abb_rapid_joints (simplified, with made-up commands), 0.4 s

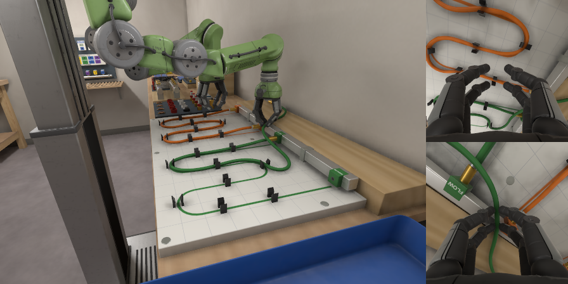R joints -14 4 60 34 138 122 19, 557 -82 19, 0 0 -100, -68 74 0, 5, tips 18 -10 148, 18 11 148, -18 11 148, -18 -11 148. L joints -30 -30 72 76 110 159 -25, 379 30 74, 0 0 -100, 97 26 0, 24, tips 19 20 147, 18 -20 146, -18 -20 147, -18 20 147. Torso joints 792. Base. Camera 150 -815 299, 24 89 -40, 96 -27 -3
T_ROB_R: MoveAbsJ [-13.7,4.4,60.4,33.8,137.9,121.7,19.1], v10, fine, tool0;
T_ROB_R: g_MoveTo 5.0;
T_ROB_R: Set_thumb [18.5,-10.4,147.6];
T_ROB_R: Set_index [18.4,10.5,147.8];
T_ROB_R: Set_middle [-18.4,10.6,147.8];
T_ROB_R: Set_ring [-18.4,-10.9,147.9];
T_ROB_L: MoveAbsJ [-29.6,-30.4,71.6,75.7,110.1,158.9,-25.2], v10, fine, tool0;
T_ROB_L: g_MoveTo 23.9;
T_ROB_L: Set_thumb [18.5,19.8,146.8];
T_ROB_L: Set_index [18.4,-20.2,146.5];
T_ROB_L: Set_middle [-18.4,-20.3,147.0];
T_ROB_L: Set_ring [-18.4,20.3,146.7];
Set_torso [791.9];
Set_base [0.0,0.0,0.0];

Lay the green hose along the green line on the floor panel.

T_ROB_R: MoveAbsJ [-13.8,4.6,59.8,33.8,138.2,121.2,19.4], v10, fine, tool0;
T_ROB_R: g_MoveTo 15.6;
T_ROB_R: Set_thumb [18.5,-15.4,146.0];
T_ROB_R: Set_index [18.4,16.0,146.4];
T_ROB_R: Set_middle [-18.4,16.1,146.5];
T_ROB_R: Set_ring [-18.4,-16.2,146.5];
T_ROB_L: Set_thumb [18.3,20.6,147.0];
T_ROB_L: Set_index [18.4,-20.1,146.5];
T_ROB_L: Set_middle [-18.4,-20.2,147.0];
T_ROB_L: Set_ring [-18.4,20.2,146.8];
Set_base [0.0,-0.1,0.0];
